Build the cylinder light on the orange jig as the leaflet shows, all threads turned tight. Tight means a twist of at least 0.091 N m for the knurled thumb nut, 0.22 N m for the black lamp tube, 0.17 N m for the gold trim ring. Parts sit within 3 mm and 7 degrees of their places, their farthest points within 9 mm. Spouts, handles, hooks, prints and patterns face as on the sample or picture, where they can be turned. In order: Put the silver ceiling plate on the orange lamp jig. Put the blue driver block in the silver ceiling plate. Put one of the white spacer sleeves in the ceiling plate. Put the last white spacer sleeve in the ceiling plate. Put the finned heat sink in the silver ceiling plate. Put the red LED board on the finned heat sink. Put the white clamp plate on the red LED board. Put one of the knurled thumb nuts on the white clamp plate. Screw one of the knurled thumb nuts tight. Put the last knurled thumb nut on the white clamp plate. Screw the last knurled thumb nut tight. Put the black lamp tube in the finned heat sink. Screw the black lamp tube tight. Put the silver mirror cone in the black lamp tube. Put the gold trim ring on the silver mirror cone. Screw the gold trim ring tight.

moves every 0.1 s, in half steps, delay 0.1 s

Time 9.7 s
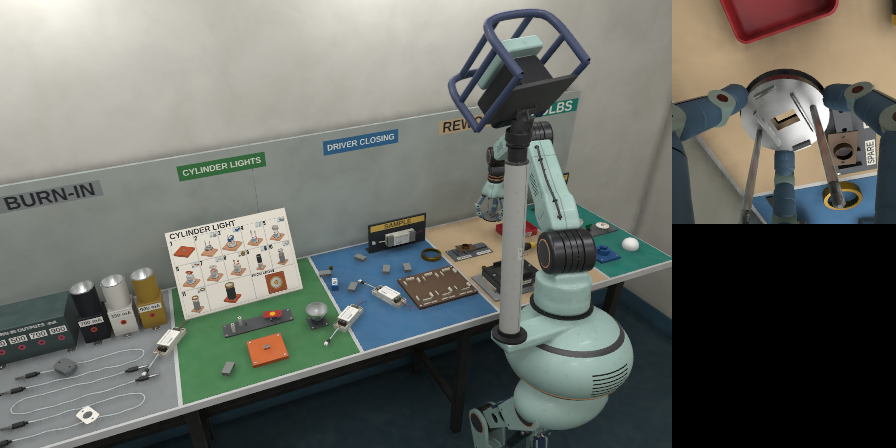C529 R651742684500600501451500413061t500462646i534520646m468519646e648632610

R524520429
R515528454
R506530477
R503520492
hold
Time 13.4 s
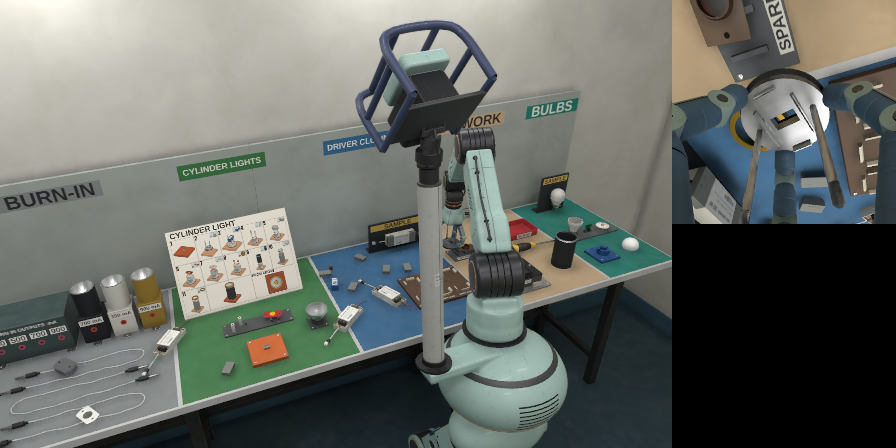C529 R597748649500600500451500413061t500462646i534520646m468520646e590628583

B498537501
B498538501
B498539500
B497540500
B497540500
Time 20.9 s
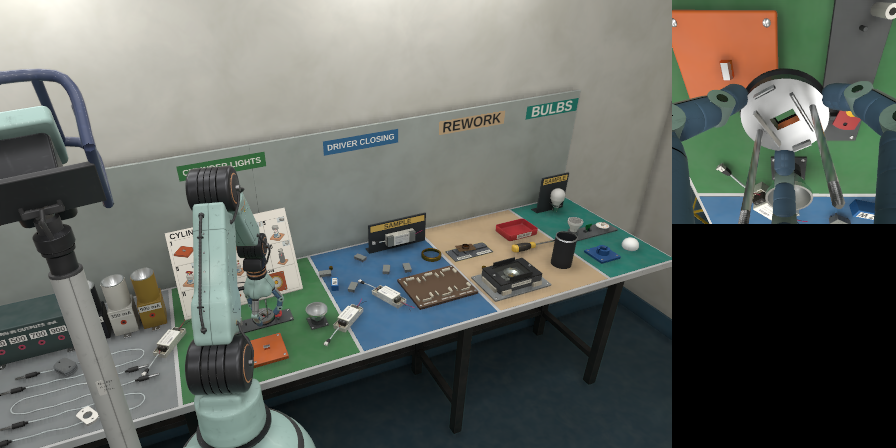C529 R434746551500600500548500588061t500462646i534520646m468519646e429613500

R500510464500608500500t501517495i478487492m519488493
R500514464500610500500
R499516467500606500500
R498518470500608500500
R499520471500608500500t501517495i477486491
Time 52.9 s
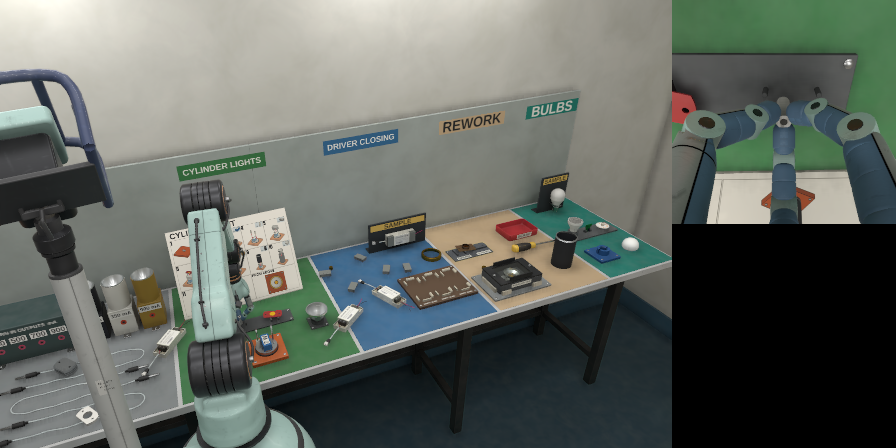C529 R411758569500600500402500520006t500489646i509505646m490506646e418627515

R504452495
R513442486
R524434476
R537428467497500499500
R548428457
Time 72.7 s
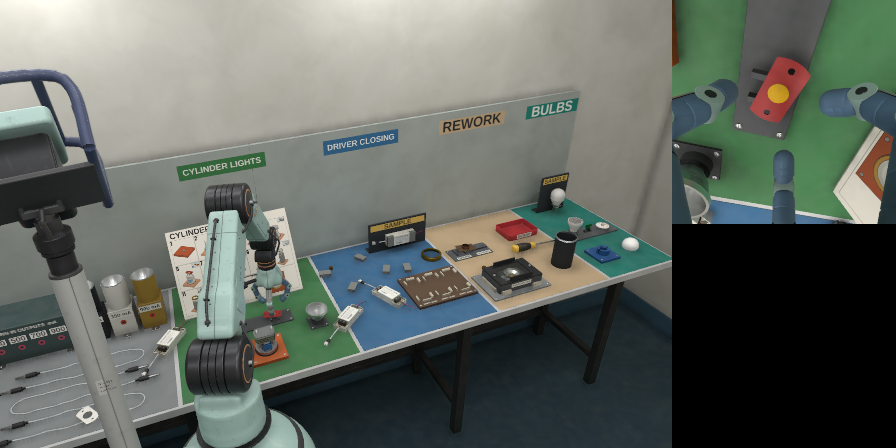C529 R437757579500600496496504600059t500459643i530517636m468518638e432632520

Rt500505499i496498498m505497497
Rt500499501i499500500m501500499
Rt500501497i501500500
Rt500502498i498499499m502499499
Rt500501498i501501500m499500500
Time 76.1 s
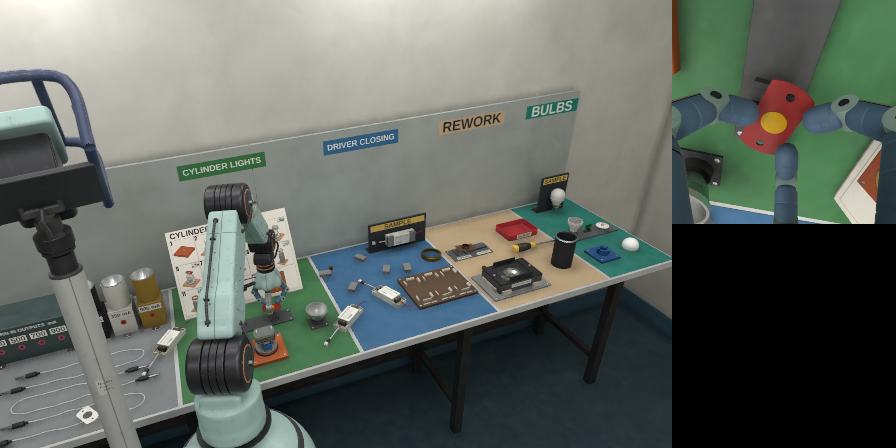C529 R436755576500600496492504600033t500471633i518513631m481513631e431628517

R498432440497486499500t500503499
R497438425497486499500i502499501m498499501
R498450418497486499500
R498466409496484500500t500504498i499497500m501497500
R498486409496484500500m501497499
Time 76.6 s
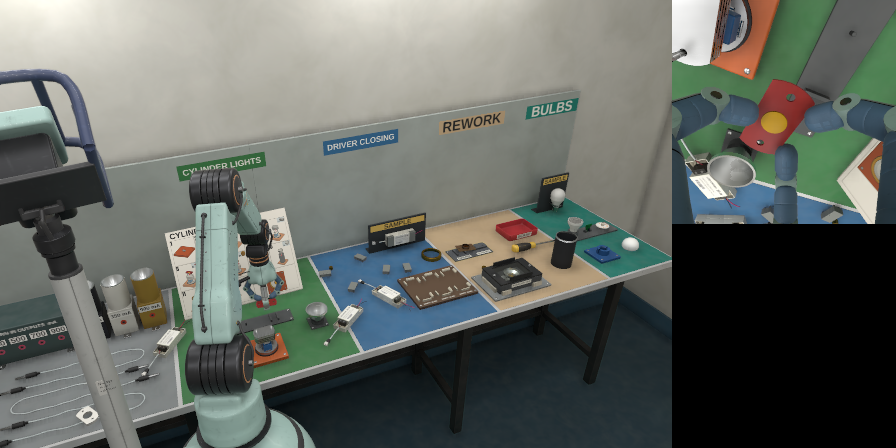C529 R436739557501600495479505598035t500472633i520514632m480514632e430611499

R497506420496486500500t500505498i497496499m503497499
R497520437497490499500i498497499m502497499
R497528459498492501500
R500528478498494501500i499497499m501497499
R501518493t500504498i499498499m500498499
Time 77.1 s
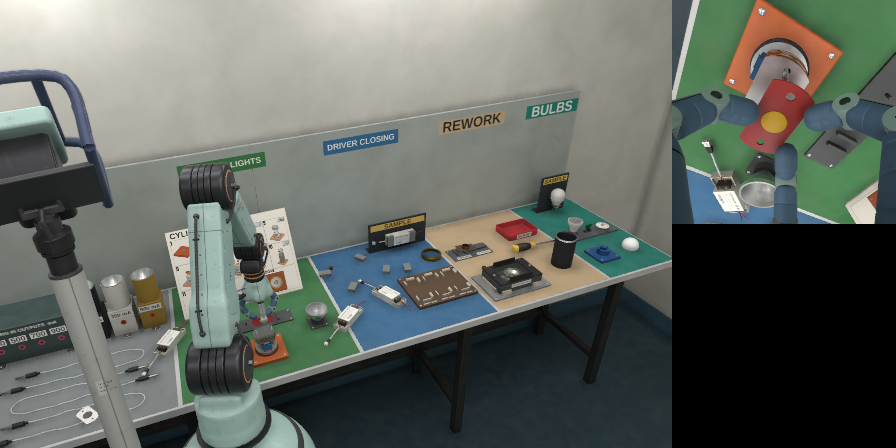C529 R435742540502600493469507595035t500472633i520513632m480513632e429608494

Ri500498500m500498500
Rt500504499
hold
Rt500503499
R500502500498498501500i501498500m499498500
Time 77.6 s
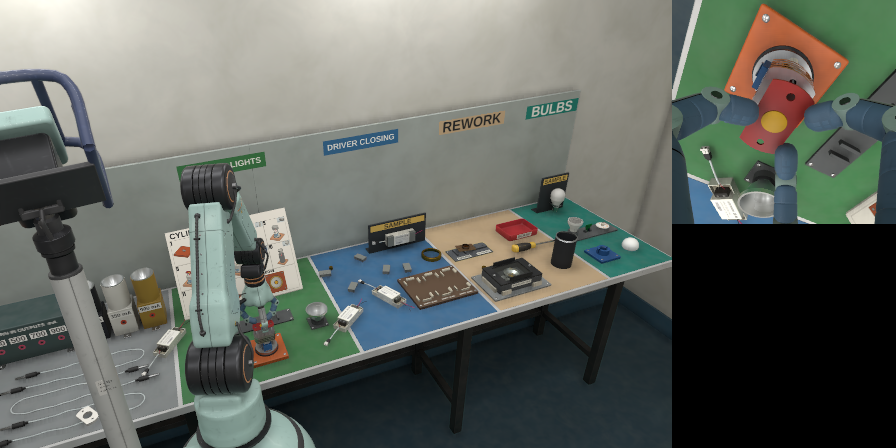C529 R435744540502600493468507595035t500472634i520513632m480513632e429609495

R500504500499498503500
R500508500m499499500
R500510500i501499500
R498510501
R498508501
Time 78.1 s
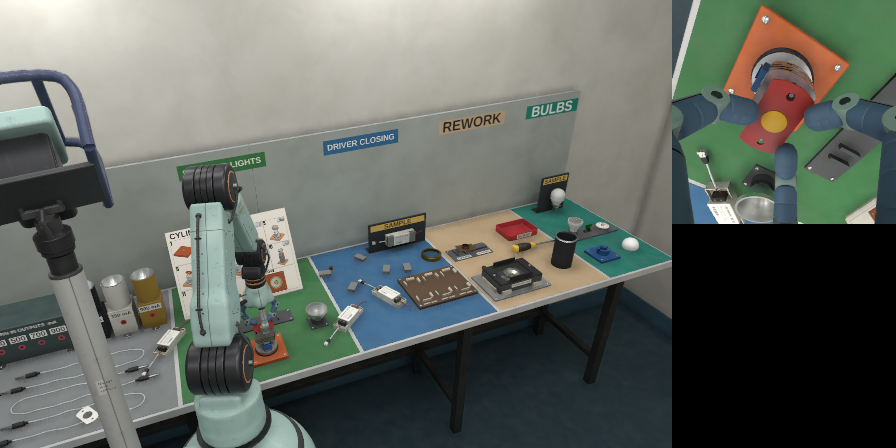C529 R435745539501600492467507594035t500472634i520513632m480513632e429610497

hold
R500502500
hold
hold
R500506500
R500514500
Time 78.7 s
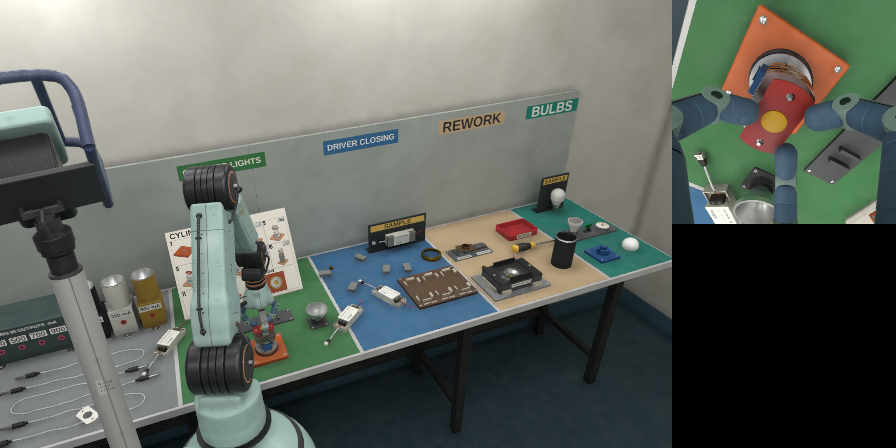C529 R435747540501600493468507594035t500472634i520513632m480513632e429610498

R500514500
R500508500
R500508500t500504499i499498500m500498500
Rt500505498i499497499m501497499
Rt500502500i501499501m499499501
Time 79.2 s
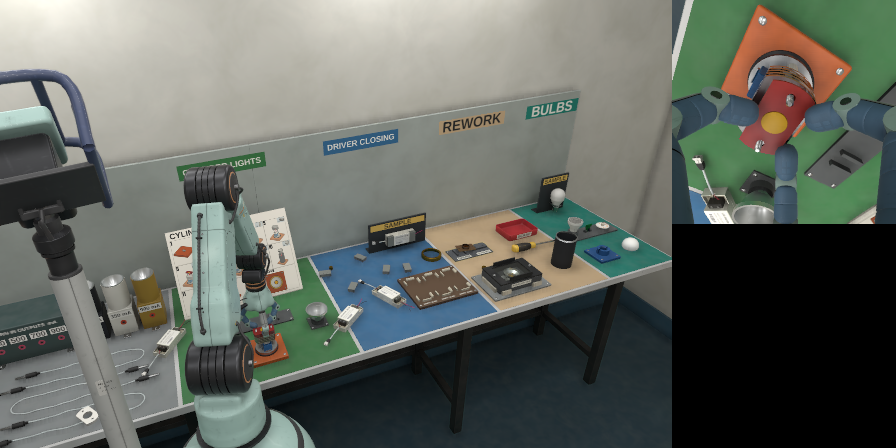C529 R435748540501600492468507594035t500472633i520514632m480514631e429611499

Rt500498501i507502503m493502503
Rt500495502i510504504m490504505
Rt500494502i511504504m489504505
hold
Rm494503503
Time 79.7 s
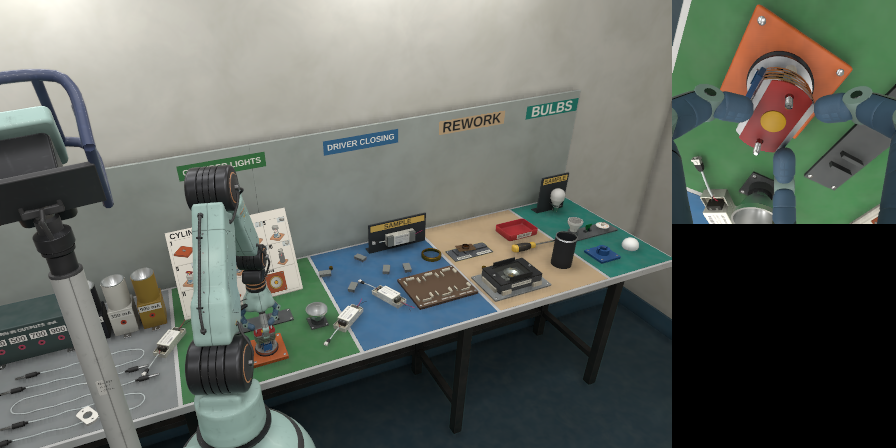C529 R435749540501600493468507594051t500466635i530517636m473516634e429612499

Ri501500501m494503503
Rm494503503
Rm494504503
R500500500t500500501m494504503
hold
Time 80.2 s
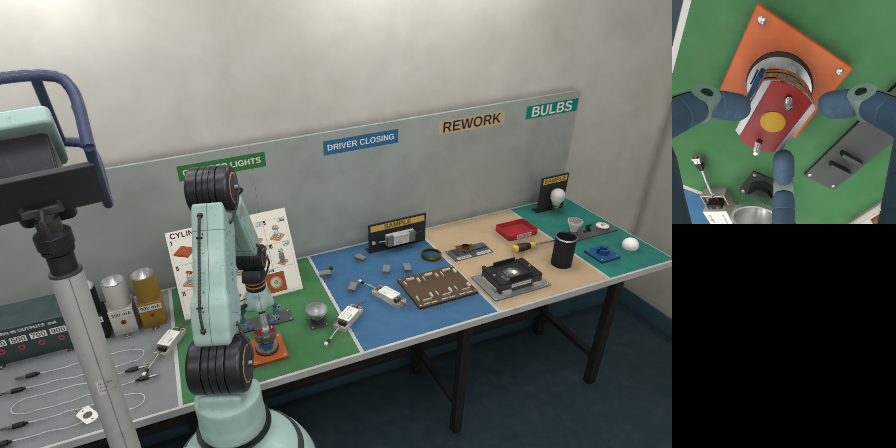C529 R435749540501600493468507594054t500466635i531517637m469517636e429611499

R500498500
Rm502499499
R500496500m503498499
R500494500
R500490500m502499499
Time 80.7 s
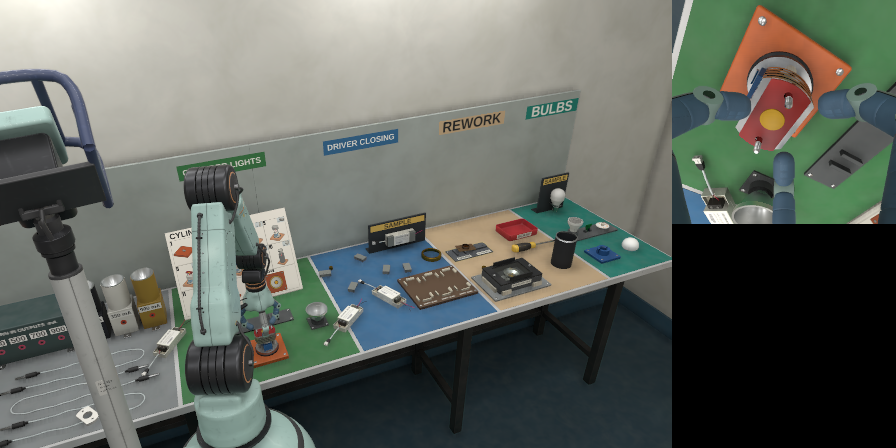C529 R435748540501600493468507594055t500466636i531517637m468518637e429611498

R500486500
R500486500
R502490499
hold
R500500500
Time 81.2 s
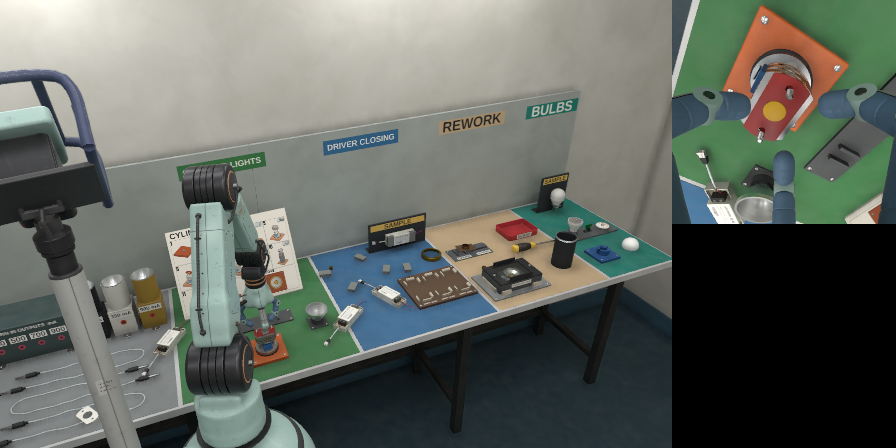C529 R435745539501600493468507594054t500465636i531517637m469518636e429609496

hold
Rt500499501
Rt500493505i505503504m495503505
Rt500481510i517510510m482510511
Rt500468511i530518511m470517511
Rt500464506i530518506m470517506
Ri525514500m476514500
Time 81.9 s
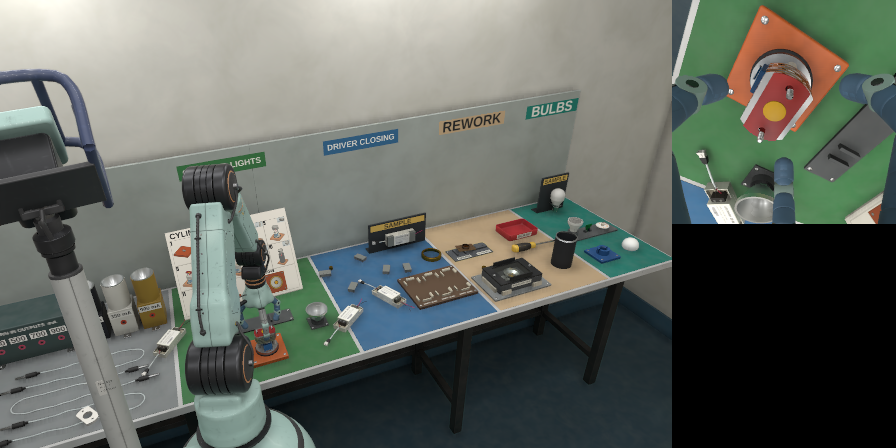C529 R435745539501600493468507594116t500434648i557533648m443533648e429610496

Rt500484498i514508498
Ri507504499
Rt500495499
Rt500498500
hold
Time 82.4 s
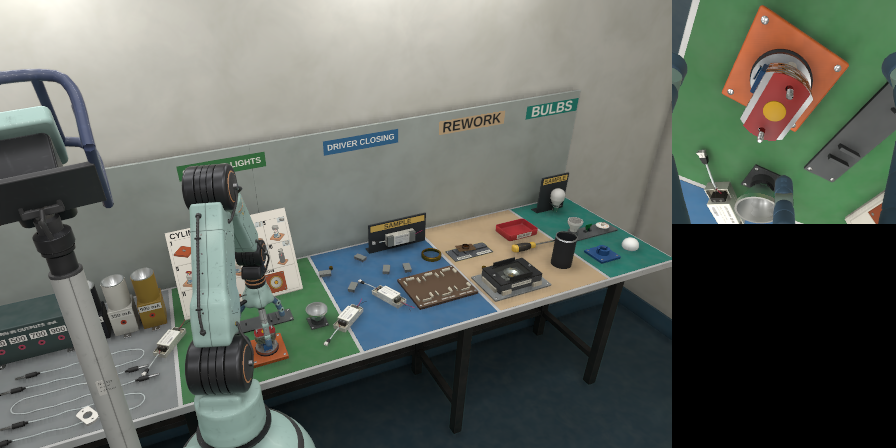C529 R435745539501600493468507594142t500417646i571541646m430541647e429610496

R500496500
R497478499
R490460494
R460458480500506500500
R430468464502514499500t500506500i495497500m505497500
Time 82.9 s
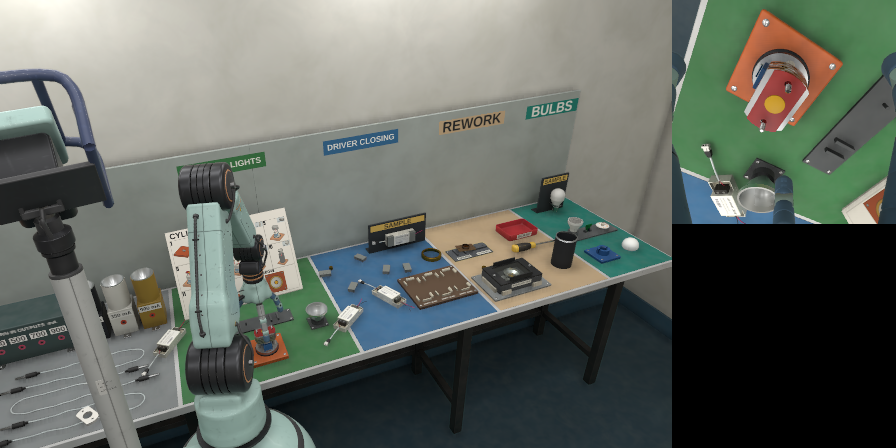C529 R431738538501600493469507595142t500417647i571541647m430541646e428606490

R412482455501522497500t500513500i489494500m511494500
R406492452501530497500
R403498451502536499500t500509500i491495500m510494500
R403500451503536501500t500506500i491494500m510494500
R404502453501536502500t500505500i490494500m510494500
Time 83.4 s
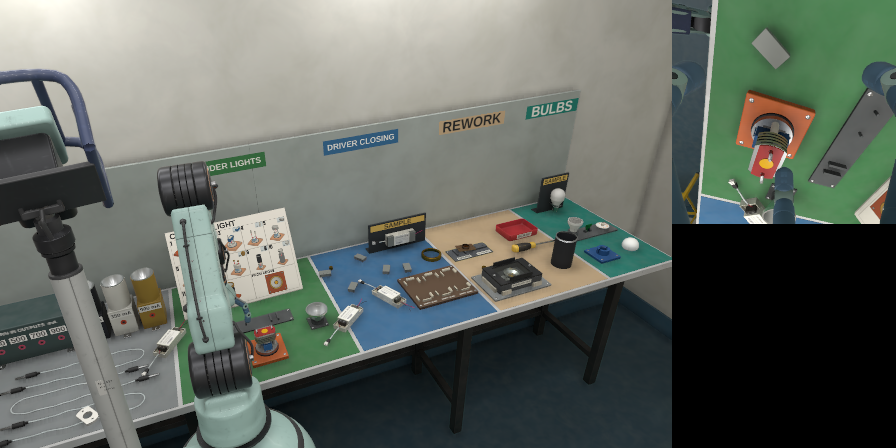C529 R403736524502600495500505600113t500433647i556532647m446531647e420602480

R403506451500538500500t500506500i491494500m510494500
R401508452502538499500t500507500i490495500m510494500
R401508452503536501500t500508500i490495500m510494500
R401510452501536502500t500508500i490495500m510494500
R403512451501538502500t500508500i490494500m510494500
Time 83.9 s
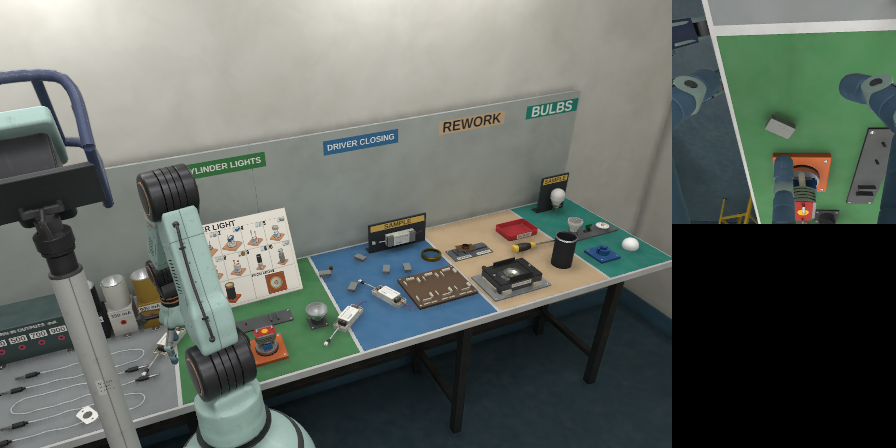C529 R379737512502600496531503595087t500443647i543525647m459524647e411602477

R403514451501538502500t500508500i491494500m504498500
R403516451501538502500t500509500i496497500m505498500
R402518454501538502500t500509500i496498500
R401522452501538502500t500500499
R401524452501538502500t500503499i492496498m507496498
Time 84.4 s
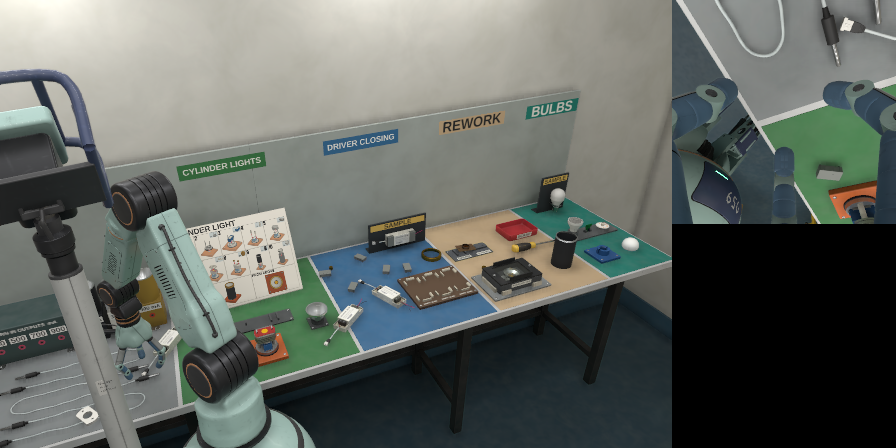C529 R353742498501600498562501578068t500455647i535520647m466520647e396607477

R405526455501536502500t500505500i499499500m501499500
R406530454501536502500t500505500
R408534453503536501500t500505500m497501501
R418536459503534501500
R432538468501528502500
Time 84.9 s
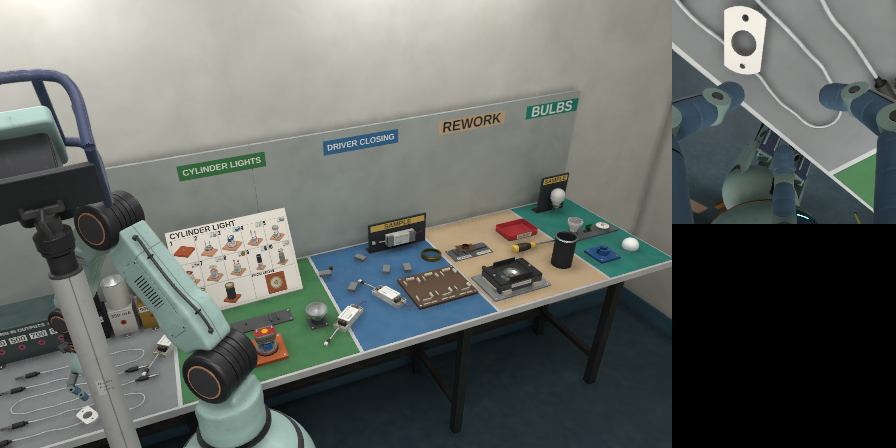C529 R328750486501600500585499553062t500460646i533519647m467519647e378617474

R452536477499522503500
R469532484499516503500
R485518492501508502500
R495506498501504502500
hold
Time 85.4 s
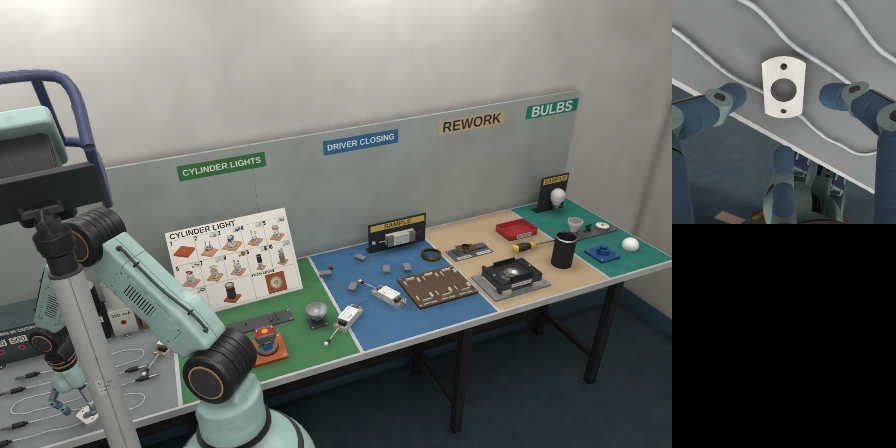C529 R321757482500600500591500542062t500460646i533519647m466519647e371623473

R503500501
R502502499
R504514498
R505528497
R505534497
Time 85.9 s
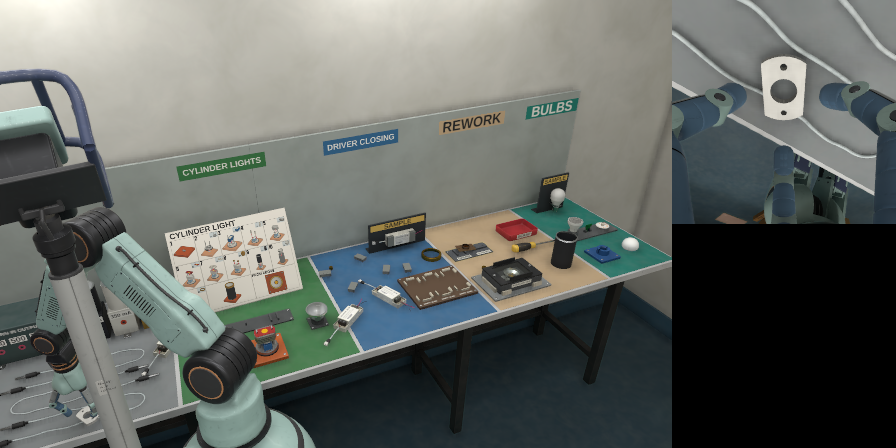C529 R322760482500600500591500542062t500460646i533519647m466519647e369624474

R502532499
R500528500
R498522501
R500514500
hold
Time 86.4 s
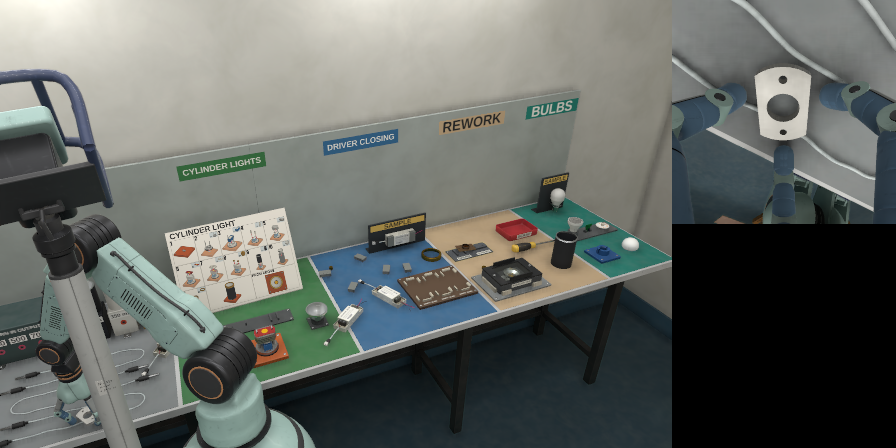C529 R322766482500600500591500542062t500460646i533519647m466519647e366628475

Rt500506500i494497500m505497500
Rt500512500i489494500m510494500
Rt500512500
Rt500507500i490495500m511494500
Rt500503499i495497498m505498499
Rt500505498i490495496m508496497
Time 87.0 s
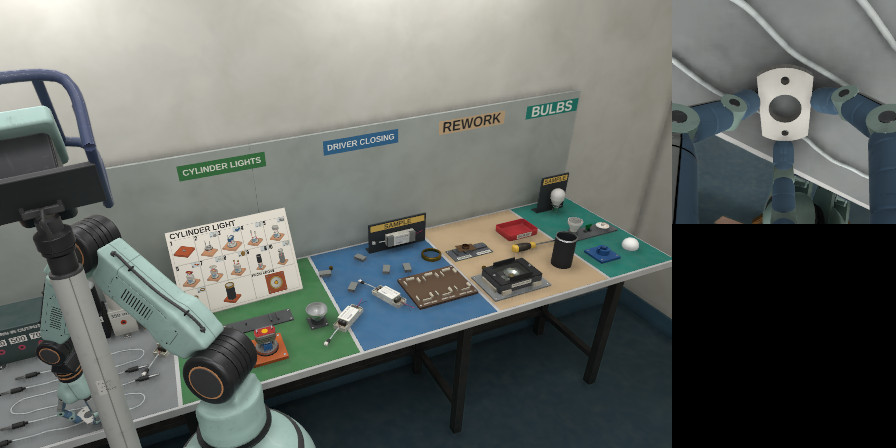C529 R322766482500600500591500542044t500471647i527515648m474515647e366628475

Rt500508497i488493495m510495496
Rm509494496
Ri490493496
hold
hold
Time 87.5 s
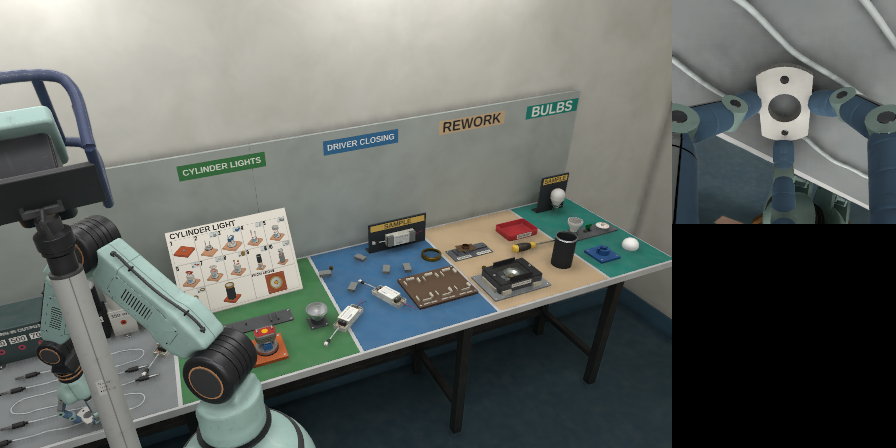C529 R322766482500600500591500542041t500472646i525515646m475514646e366628475

R500490500
R503478501
R514466506i493494498m506497499
R527458513500498500500t500505499i494496498m504499499
R545452522500492500500t500506498i493495497m504499499
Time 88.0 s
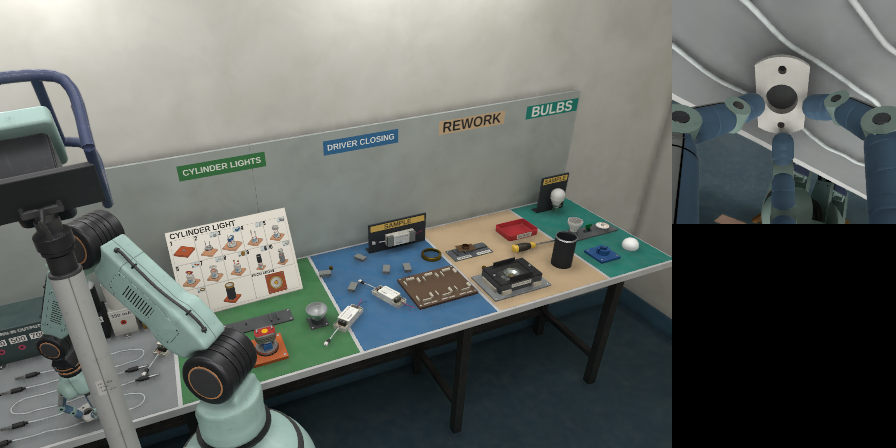C529 R325759483500600500591500542025t500478644i517510644m482510644e371623475

R559450528500488500500t500505499i494497498m505498499
R575450536499484498500t500495502i506504503m495503503
R569458534499484498500t500497502i503502503m498501502
R537480519t500495503i507504504m494503503
R509496504
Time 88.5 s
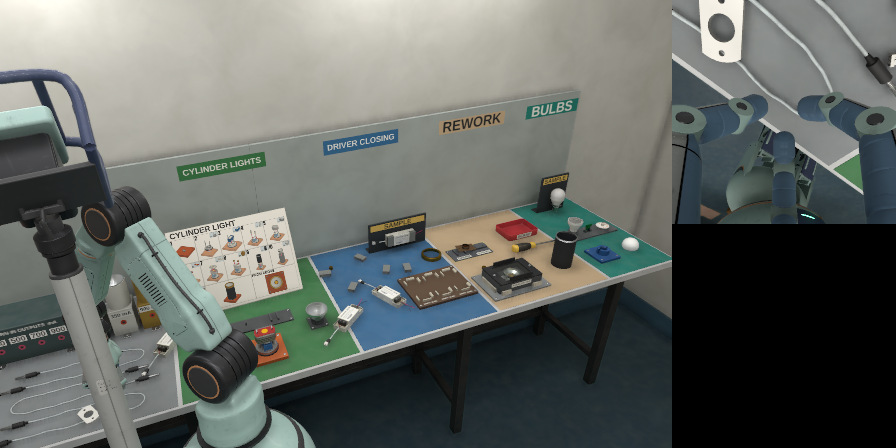C529 R340748491499600500585501553028t500477646i518511646m482511645e386612476

hold
Rt500499500
hold
R500496500500498500500t500493500i506504500m494504500
R492482497500490500500t500485500i513508500m487508500
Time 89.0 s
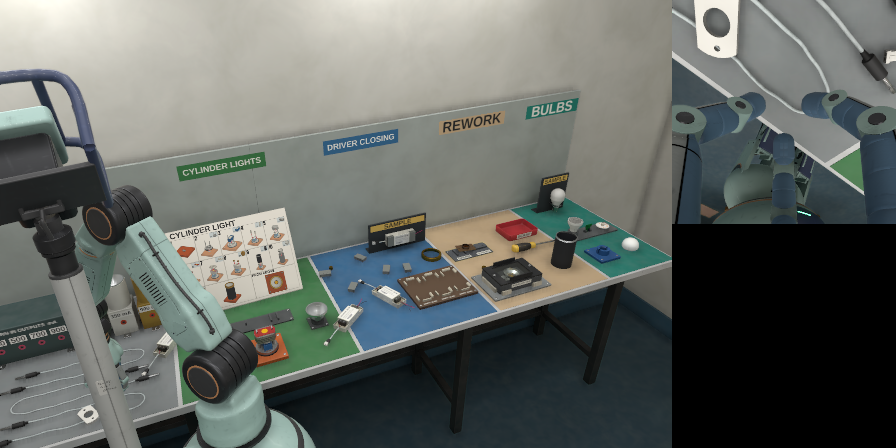C529 R340748491500600500585500553035t500474647i522512647m478512646e386612476

R479474495500480500500
R454480490500460500500
R434494485500444500500
R426516482500434500500
R430534482500432500500
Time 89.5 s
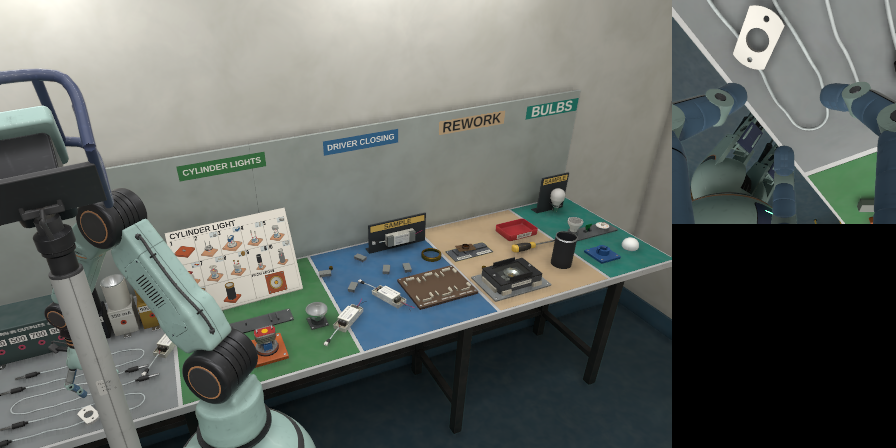C529 R327746488500600500557500583062t500461647i533520647m466520646e380615474

R448544486501440502500
R466544491501452502500
R482536496500466500500
R493528499500476500500
R498514501501488502500
